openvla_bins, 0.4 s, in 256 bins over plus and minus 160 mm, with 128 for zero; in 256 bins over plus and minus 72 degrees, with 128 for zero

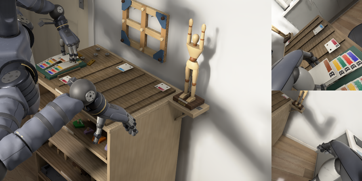R -71 136 1395, -3 85 53, 84 -26 48, 96, tips 15 -12 123, 21 106 124, 4 106 125, -13 107 122, -28 104 102. L -327 -162 2195, -4 85 53, -67 -41 62, 51, tips 15 -12 124, 24 -78 125, 7 -78 125, -10 -43 55, -22 -41 51. Base. Camera 1109, 4 -85 -53

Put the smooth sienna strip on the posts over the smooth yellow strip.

128 128 128 128 128 128 255 128 128 128 128 128 128 128 128 128 128 128 128 128 128 128 128 130 130 128 128 128 97 128 128 128 128 128 128 128 128 128 128 128 128 128 128 128 128 128 128
